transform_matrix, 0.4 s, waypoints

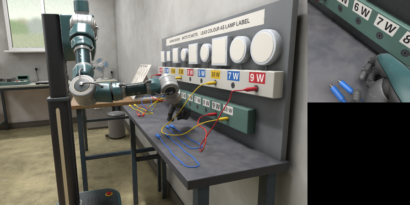R 442 -323 817, -13 29 -95, 91 41 0, 10, tips 17 29 107, 18 65 108, 6 44 74, -10 40 66, -22 39 59. Base. Camera 124 -1269 1085, 22 96 -18, 97 -23 -3
matrix: -0.388 0.912 -0.133 0.442 0.863 0.410 0.294 -0.323 0.323 0.000 -0.946 0.817; gripper: 0.010; thumb: 0.017 0.029 0.107; index: 0.018 0.065 0.108; middle: 0.006 0.044 0.074; ring: -0.010 0.040 0.066; little: -0.022 0.039 0.059
base: 0.000 0.000 0.000

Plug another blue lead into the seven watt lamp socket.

matrix: -0.382 0.916 -0.124 0.442 0.867 0.402 0.295 -0.310 0.320 0.005 -0.947 0.779; gripper: 0.011; thumb: 0.017 0.029 0.106; index: 0.017 0.066 0.108; middle: 0.006 0.044 0.073; little: -0.021 0.039 0.059
